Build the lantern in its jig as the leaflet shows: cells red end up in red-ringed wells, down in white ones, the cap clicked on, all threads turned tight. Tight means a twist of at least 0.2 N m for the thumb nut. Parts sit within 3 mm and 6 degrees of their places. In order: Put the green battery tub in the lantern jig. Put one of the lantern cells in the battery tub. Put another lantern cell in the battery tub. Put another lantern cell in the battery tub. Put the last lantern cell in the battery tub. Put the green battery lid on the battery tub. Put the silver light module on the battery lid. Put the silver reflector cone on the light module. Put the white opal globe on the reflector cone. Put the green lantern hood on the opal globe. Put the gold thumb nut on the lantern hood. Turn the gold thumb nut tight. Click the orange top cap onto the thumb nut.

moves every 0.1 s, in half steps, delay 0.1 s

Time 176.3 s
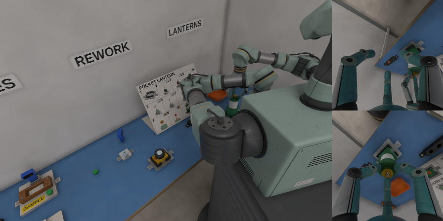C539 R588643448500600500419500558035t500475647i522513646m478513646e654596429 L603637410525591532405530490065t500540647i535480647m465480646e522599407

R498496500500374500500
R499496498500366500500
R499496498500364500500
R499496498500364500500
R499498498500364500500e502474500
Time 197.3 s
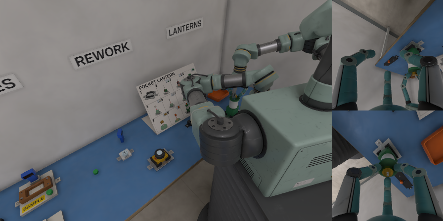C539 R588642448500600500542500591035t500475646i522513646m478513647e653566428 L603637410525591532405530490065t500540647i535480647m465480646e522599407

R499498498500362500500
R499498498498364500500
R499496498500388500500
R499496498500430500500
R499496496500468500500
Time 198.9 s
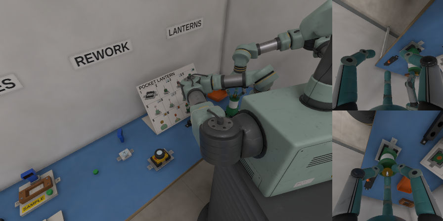C539 R588642448500600500445500584023t500481647i516509647m482510647e652562428 L603637410525591532405530490065t500540647i535480647m465480646e522599407

Rt500517491i478487486m524486485
Ri479488487m522487486
R500496498500506500500m521488487
R499496496500542500500m520487488
R499496498500584500500
R499496498500614500500m519487488
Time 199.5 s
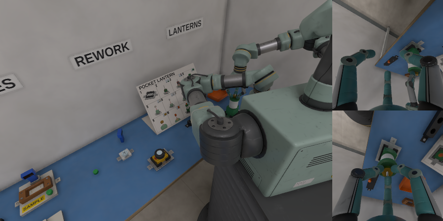C539 R588642448500600500456500590019t500482646i515509646m485510646e652563428 L603637410525591532405530490065t500540647i535480647m465480646e522599407

R499496498500626500500e503524505
R499496496500630498500
R499496496500632498500t500517491i479488487m520486487
R499496498500632498500t500519489i476486484m523484484
R499496498502632500500t500521488i474485482m526483482
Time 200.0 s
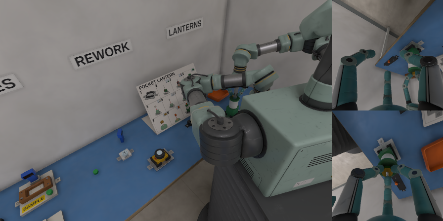C539 R588642448500600499543501590019t500482646i515509646m485510646e653566428 L603637410525591532405530490065t500540647i535480647m465480646e522599407

R499496498502632500500t500522487i473484480m527482480
R499496496502632500500
R499496496500632500500
R499496498500632498500
R499496498500632498500
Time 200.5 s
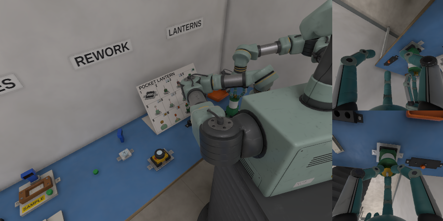C539 R588642448500600500599500517019t500482646i514509645m485509646e655570429 L603637410525591532405530490065t500540647i535480647m465480646e522599407

R499496498500632498500
R499496498500632500500
R499496498500632500500
R499496498500632500500
R499496498500632498500
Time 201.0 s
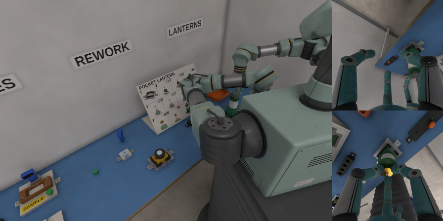C539 R588642449500600499571500430019t500482645i514509645m485509646e655574429 L603637410525591532405530490065t500540647i535480647m465480646e522599407

R499496496500632498500
R499496498500630498500
R499498496500630498500i474483481m526481480
R499496498500628498500e500536502
R499496498502612500500
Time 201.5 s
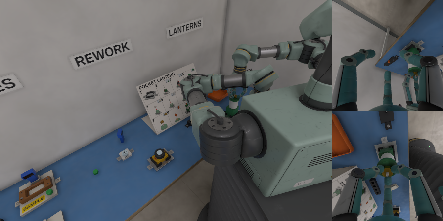C539 R588642448500600499485499401019t500482645i514509645m485509646e655579430 L603637410525591532405530490065t500540647i535480647m465480646e522599407

R499496498502592500500
R499498498500576500500t500520489i477485484m524483483
R499498496500570498500t500516492i482487489m518486488
R499496498500568498500
R499496498500566498500
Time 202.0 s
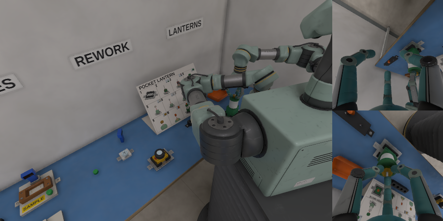C539 R588642448500600500428500430019t500482646i515509646m485509646e656585430 L603637409525591532405530490065t500540647i535480647m465480646e522599407

R499498498500566500500
R499498498500566500500
R499496498500568500500
R499498498500568500500
R499498498500568500500
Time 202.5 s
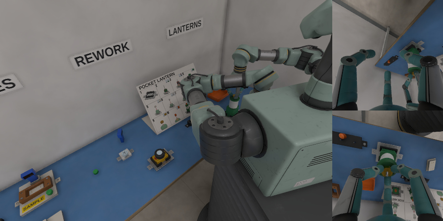C539 R588642449500600499404500472019t500481646i515508646m485509646e655588430 L603637410525591532405530490065t500540647i535480647m465480646e522599407

R499498496500566500500
R499496496500566498500
R499496496500566498500
R499496498500566498500
R499498498500568500500
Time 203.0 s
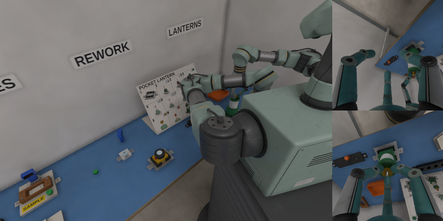C539 R588642448500600499403500524019t500481646i515508646m485509646e655592430 L603637410525591532405530490065t500540647i535480647m465480646e522599407

R499498498500568500500m517485488
R499498498502564500500
R501496496500546500500
hold
hold
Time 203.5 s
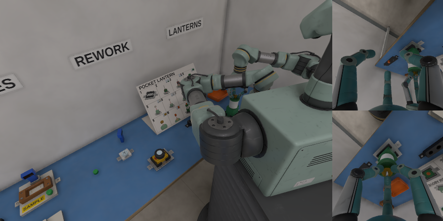C539 R588642448500600499419500559019t500481646i515508646m485509646e655595429 L603637410525591532405530490065t500540647i535480647m465480646e522599407

R499498498t500519490i479487486m520483486
Rt500521488i476485483m522482483
Rt500523487i474484481m525480481
hold
Rt500518491i480487487m520485487
Rt500506497i493495496m507495496
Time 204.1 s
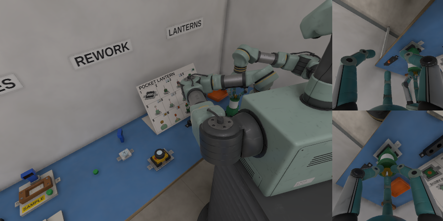C539 R588642448500600499420500560020t500480646i515508646m484509646e655595429 L603637410525591532405530490065t500540647i535480647m465480646e522599407

Rt500499500i501500500m499500500
Rt500498500i502501500m498501500
Rt500497500i502502500m497501500
Rt500496500i503502500m497502500
Rt500495500i505503500m495503500
Rt500497500m495503500
R499496498m497502500
hold
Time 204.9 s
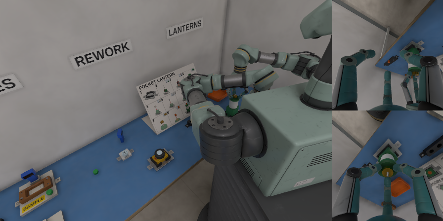C539 R588642448500600499420500560033t500474646i521512646m479512646e655595429 L603637410525591532405530490065t500540647i535480647m465480646e522599407

R499496498500492500500i501501501
R499496498500456500500
R499496498502414500500
R499496498502382500500
R499496498500368500500
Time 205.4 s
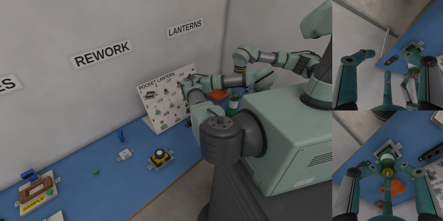C539 R588642449500600499410500543036t500474646i523513647m478513646e655593429 L603637410525591532405530490065t500540647i535480647m465480646e522599407

R499496496500364500500
R499496498500364500500
R499498498500364500500
R499498498500364500500
R499496498500362500500
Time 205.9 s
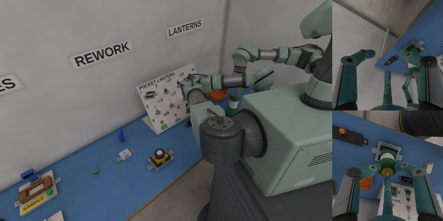C539 R588642448500600500414500450036t500474646i523513647m478513646e655586430 L603637410525591532405530490065t500540647i535480647m465480646e522599407

R499496498500362500500
R499496496500364502500
R499496496500364502500
R501496496500364500500
R500496498500362500500
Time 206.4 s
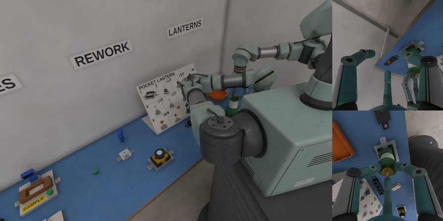C539 R588642448500600499494499400036t500474646i523513647m478513646e656579430 L603637410525591532405530490065t500540647i535480647m465480646e522599407

R499498498500362500500
R499496498500364500500
R499496498500364500500
R499496498500364500500
R499498498500362500500
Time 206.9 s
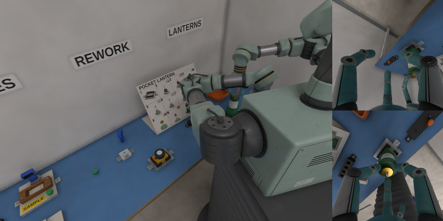C539 R588642448500600500580500440036t500474646i523513647m478513646e655573429 L603637410525591532405530490065t500540647i535480647m465480646e522599407

R499496498500362502500
R499498498500364502500
R499496498500370500500
R499498498500408500500
R499496498500450500500
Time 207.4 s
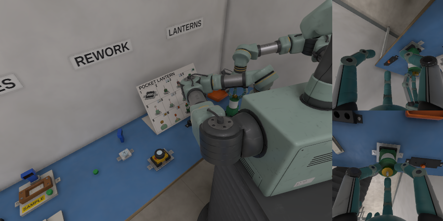C539 R588642449500600500594500534036t500474646i523513647m478513646e654569429 L603637410525591532405530490065t500540647i535480647m465480646e522599407

R499496498500482500500
hold
hold
hold
Rt500504501i495497500m503498501
R499498496
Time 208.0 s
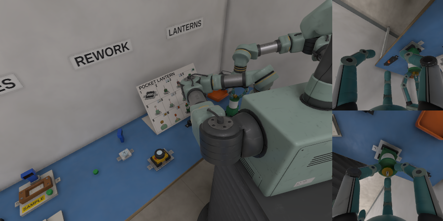C539 R588642449500600500584500554036t500474646i523513647m478513646e654568429 L603637410525591532405530490065t500540647i535480647m465480646e522599407

Rt500504500m504498500
Rt500506500i495497500m505497500
Rt500506500i495497500m505497500
Rt500501500i497498500m505497500
Rt500499499i500499499m505497499
